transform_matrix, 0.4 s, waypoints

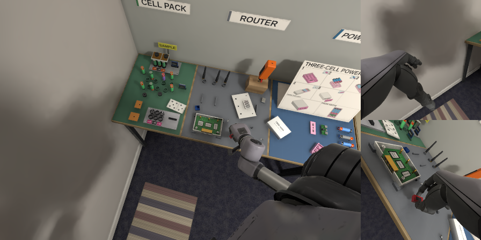R 209 -407 46, -4 -14 -99, 86 -51 3, 3, tips 14 34 124, 22 60 125, 5 44 63, -12 42 56, -28 39 52. L 195 293 218, 22 -20 -96, -89 -45 -11, 96, tips 15 12 123, 26 -105 124, 5 -106 125, -16 -106 122, -40 -102 103. Base. Camera 202 -37 909, 27 -24 -93, -66 -75 0
right matrix: 0.508 0.860 -0.044 0.209 0.850 -0.509 -0.137 -0.407 -0.140 0.032 -0.990 0.046; gripper: 0.003; thumb: 0.014 0.034 0.124; index: 0.022 0.060 0.125; middle: 0.005 0.044 0.063; ring: -0.012 0.042 0.056; little: -0.028 0.039 0.052
left matrix: 0.406 -0.888 0.217 0.195 -0.871 -0.448 -0.201 0.293 0.276 -0.108 -0.955 0.218; gripper: 0.096; thumb: 0.015 0.012 0.123; index: 0.026 -0.105 0.124; middle: 0.005 -0.106 0.125; ring: -0.016 -0.106 0.122; little: -0.040 -0.102 0.103
base: 0.000 0.000 0.000

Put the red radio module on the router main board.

right matrix: 0.000 1.000 0.029 0.262 0.992 0.004 -0.129 -0.397 -0.129 0.028 -0.991 0.055; gripper: 0.000; thumb: 0.018 0.053 0.117; index: 0.021 0.041 0.117; little: -0.027 0.039 0.052
left matrix: 0.406 -0.888 0.217 0.195 -0.872 -0.448 -0.200 0.293 0.275 -0.108 -0.955 0.218
